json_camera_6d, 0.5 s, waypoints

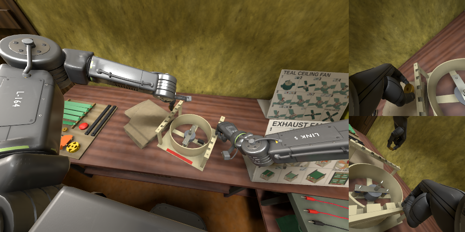R 191 80 549, -9 37 92, -24 -91 34, 0, tips 18 37 68, 14 40 105, 5 37 63, -9 34 55, -19 32 50. L -11 -43 575, -1 66 75, -7 75 -66, 10, tips 12 -25 104, 12 -57 105, 5 -38 53, -9 -35 47, -18 -35 43. Base. Head 14 49. Camera 1414, 0 -66 -75
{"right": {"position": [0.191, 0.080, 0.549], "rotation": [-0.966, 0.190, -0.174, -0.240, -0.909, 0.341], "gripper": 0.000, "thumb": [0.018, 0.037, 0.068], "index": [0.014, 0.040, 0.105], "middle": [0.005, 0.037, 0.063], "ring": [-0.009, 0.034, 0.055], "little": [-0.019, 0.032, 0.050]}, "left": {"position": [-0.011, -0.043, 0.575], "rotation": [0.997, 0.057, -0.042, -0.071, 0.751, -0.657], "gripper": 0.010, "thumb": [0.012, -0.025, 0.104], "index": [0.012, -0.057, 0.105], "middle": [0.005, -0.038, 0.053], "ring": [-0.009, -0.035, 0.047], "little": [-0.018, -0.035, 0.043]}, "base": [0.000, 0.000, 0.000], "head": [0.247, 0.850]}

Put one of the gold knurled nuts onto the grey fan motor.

{"right": {"position": [0.193, 0.082, 0.551], "rotation": [-0.966, 0.190, -0.173, -0.240, -0.908, 0.344], "gripper": 0.000, "thumb": [0.018, 0.037, 0.068], "index": [0.014, 0.041, 0.104], "middle": [0.005, 0.037, 0.063], "ring": [-0.008, 0.034, 0.056], "little": [-0.019, 0.032, 0.051]}, "left": {"position": [0.110, -0.023, 0.600], "rotation": [0.905, 0.323, -0.279, -0.426, 0.684, -0.591], "gripper": 0.000, "thumb": [0.013, -0.035, 0.101], "index": [0.014, -0.045, 0.102], "middle": [0.005, -0.038, 0.053], "ring": [-0.009, -0.036, 0.047], "little": [-0.018, -0.035, 0.042]}, "base": [0.000, 0.000, 0.000], "head": [0.247, 0.850]}
